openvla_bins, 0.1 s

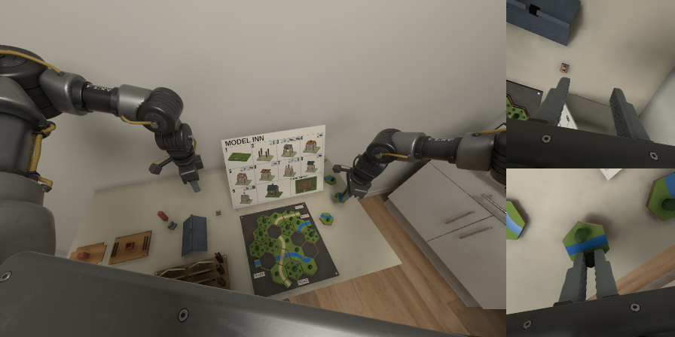R 390 115 712, 0 64 77, 25 -74 62, 11. L -207 50 606, 0 64 77, -36 -71 60, 51. Base. Head 9 50. Camera 673, 0 -64 -77

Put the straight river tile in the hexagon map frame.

117 129 117 128 136 137 0 128 128 128 128 128 128 117 128 128 128 128 128
